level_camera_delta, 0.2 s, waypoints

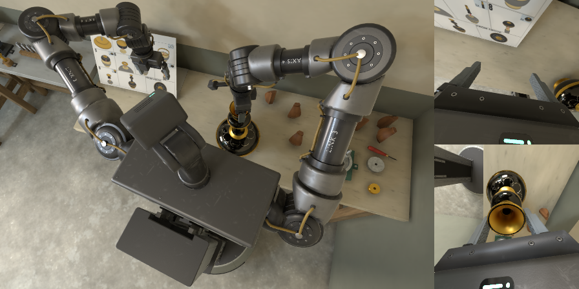R 40 769 419, 0 100 0, -10 0 100, 71. L -301 866 646, 0 100 0, 97 0 -26, 106. Base. Camera 1098, -5 93 35, 100 5 0

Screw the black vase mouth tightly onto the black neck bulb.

R499500500500557500490 L500500500 B500500500
